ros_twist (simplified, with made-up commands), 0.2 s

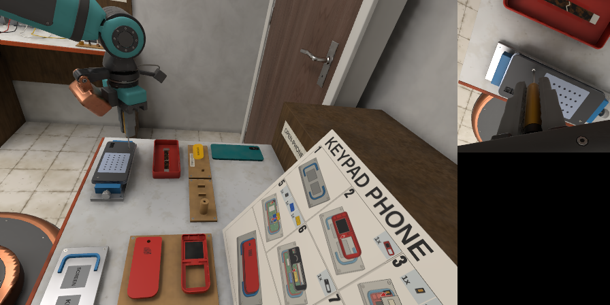R 424 245 96, 0 0 -100, 74 -67 0, 14. Camera 628 -303 450, 8 82 -57, 99 1 15

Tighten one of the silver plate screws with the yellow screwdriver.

twist: {linear: {x: 0.001, y: 0.000, z: 0.014}, angular: {x: 0.01, y: 0.01, z: 0.98}}
gripper: {position: 0.000}
